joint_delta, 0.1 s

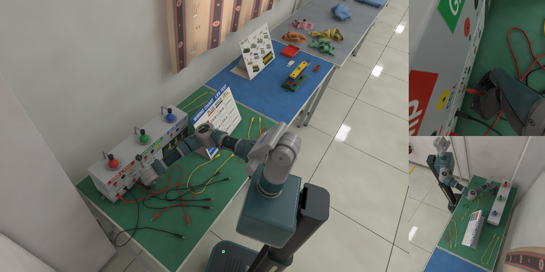R joints 67 25 -93 77 -131 73 9, 646 -76 31, 61 33 -72, -28 -76 -58, 0, tips 17 35 106, 19 56 108, 7 45 63, -10 43 56, -22 42 51. Torso joints 749. Base. Camera 135 476 1249, 19 -62 -76, -94 -35 5

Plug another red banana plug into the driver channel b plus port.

R501498501489503496492499t503519489i504482488m500500501r500500500l501499501 B500500500
